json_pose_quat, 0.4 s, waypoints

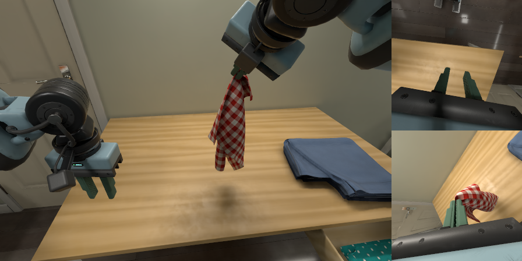R 590 -91 1193, 74 12 -66, -33 -79 -52, 2. L 457 205 971, 0 0 -100, 1 100 0, 31. Base. Head 0 34. Camera 212 0 1301, 83 0 -56, 0 -100 0
{"right": {"position": [0.590, -0.091, 1.193], "rotation": [0.183, -0.871, 0.268, -0.368], "gripper": 0.002}, "left": {"position": [0.457, 0.205, 0.971], "rotation": [0.002, -0.005, -1.000, 0.000], "gripper": 0.031}, "base": [0.000, 0.000, 0.000], "head": [-0.002, 0.600]}

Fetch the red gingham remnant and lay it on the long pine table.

{"right": {"position": [0.621, -0.085, 1.160], "rotation": [0.125, -0.820, 0.400, -0.391], "gripper": 0.003}, "head": [-0.004, 0.600]}
